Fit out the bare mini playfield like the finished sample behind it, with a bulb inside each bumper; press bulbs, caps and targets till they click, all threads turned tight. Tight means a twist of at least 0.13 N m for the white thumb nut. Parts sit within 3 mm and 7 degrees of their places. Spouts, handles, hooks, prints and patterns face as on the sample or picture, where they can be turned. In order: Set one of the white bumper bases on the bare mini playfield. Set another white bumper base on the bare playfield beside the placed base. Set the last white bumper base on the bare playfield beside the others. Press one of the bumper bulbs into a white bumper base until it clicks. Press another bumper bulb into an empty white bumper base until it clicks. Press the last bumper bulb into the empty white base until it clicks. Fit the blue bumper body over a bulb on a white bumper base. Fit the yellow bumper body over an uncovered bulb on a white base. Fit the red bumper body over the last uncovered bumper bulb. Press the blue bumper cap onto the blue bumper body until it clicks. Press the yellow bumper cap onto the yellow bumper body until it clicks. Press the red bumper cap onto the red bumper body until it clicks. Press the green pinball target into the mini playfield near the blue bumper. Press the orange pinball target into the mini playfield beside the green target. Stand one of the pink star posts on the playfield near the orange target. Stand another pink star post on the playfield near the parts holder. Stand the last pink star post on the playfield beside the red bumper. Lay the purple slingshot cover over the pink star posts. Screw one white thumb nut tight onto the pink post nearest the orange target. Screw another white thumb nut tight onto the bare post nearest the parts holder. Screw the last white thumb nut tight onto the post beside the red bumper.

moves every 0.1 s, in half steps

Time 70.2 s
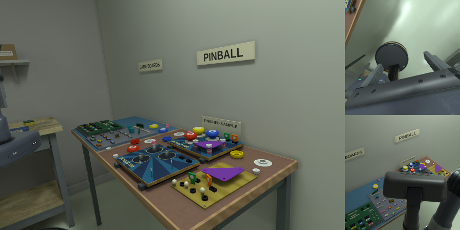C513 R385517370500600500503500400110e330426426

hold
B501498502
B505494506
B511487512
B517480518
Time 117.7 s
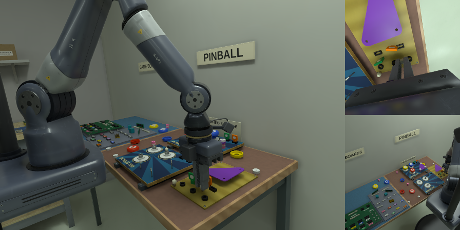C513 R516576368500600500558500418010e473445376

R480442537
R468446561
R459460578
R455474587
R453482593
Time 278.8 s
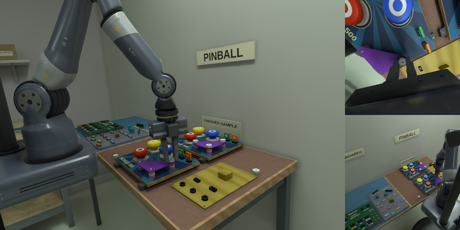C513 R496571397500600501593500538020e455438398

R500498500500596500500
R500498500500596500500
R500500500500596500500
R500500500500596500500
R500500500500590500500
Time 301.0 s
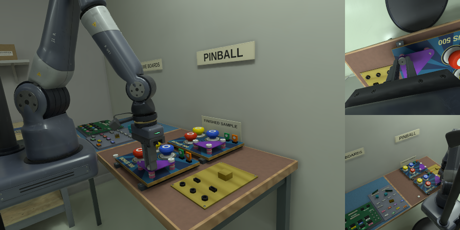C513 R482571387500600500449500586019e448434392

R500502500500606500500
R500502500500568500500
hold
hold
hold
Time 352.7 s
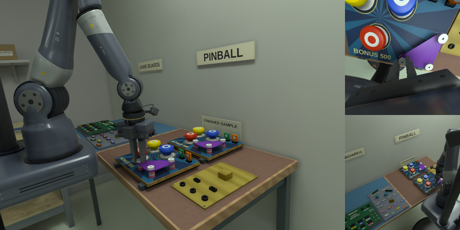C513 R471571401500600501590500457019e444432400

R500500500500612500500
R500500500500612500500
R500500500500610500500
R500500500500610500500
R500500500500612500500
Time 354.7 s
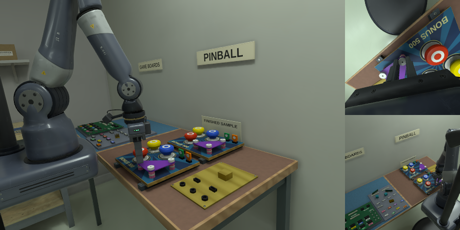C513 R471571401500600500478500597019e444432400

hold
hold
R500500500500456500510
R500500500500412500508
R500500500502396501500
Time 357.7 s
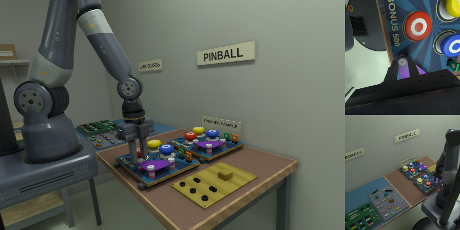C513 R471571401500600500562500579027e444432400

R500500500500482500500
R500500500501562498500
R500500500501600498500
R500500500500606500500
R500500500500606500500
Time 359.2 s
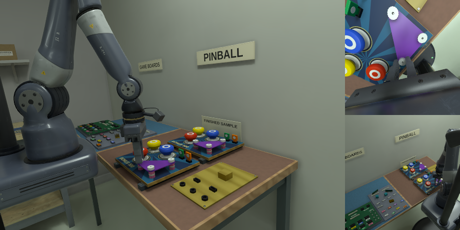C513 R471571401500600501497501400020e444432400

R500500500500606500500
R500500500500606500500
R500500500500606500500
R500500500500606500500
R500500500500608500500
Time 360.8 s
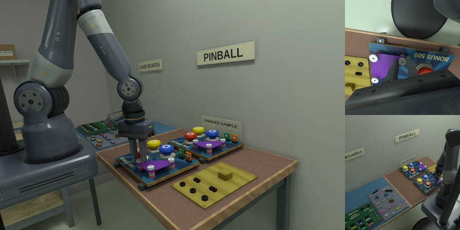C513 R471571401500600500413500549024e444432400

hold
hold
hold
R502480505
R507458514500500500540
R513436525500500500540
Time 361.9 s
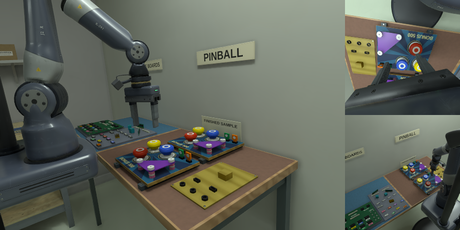C513 R478543413500600500413500549074e419424402

R525420543
R523430538
R518452529
R513472521
R508488512
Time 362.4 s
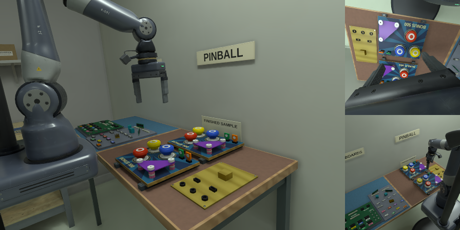C513 R483527423500600500413500549100e415424402

hold
hold
hold
hold
hold
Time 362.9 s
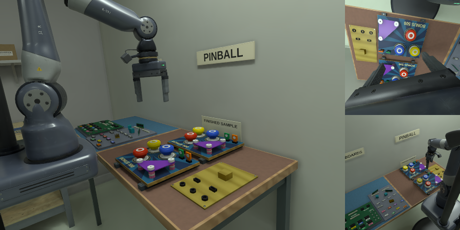C513 R484526423500600500413500549100e415424402

hold
hold
hold
hold
hold
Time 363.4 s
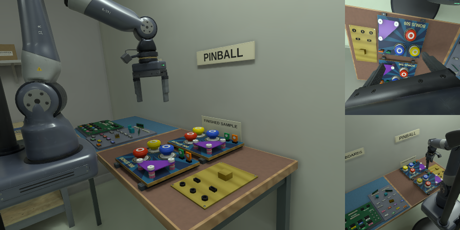C513 R484526423500600500413500549100e415424402

done
